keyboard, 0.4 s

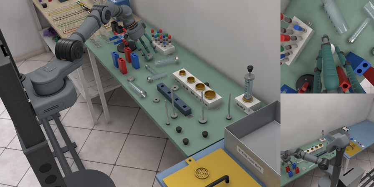R -75 1024 1734, 40 91 -8, 26 -19 -94, 63. Base. Camera 1069, -8 60 79, 99 13 0

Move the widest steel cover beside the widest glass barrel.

> d1 f17 x10
